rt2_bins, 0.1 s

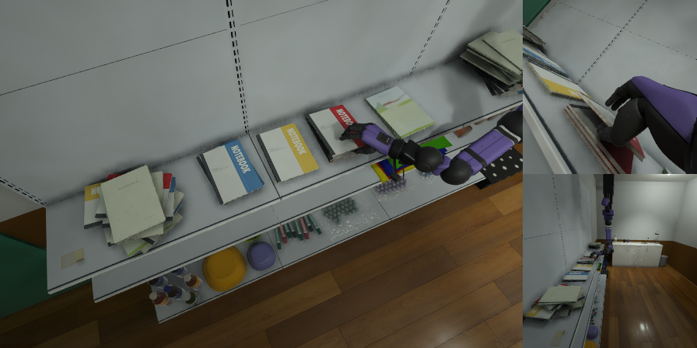R 561 -163 52, 41 -58 -71, 42 -57 71, 39, tips 15 20 122, 21 73 123, 4 73 123, -13 74 120, -27 75 108. Base. Camera 993 258 815, -14 -48 -87, -93 36 -5

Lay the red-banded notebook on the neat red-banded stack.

0 128 128 128 128 128 128 155 128 128 128 128 128 128 128 128 128 128 128 128 128 128 128 128 128 128
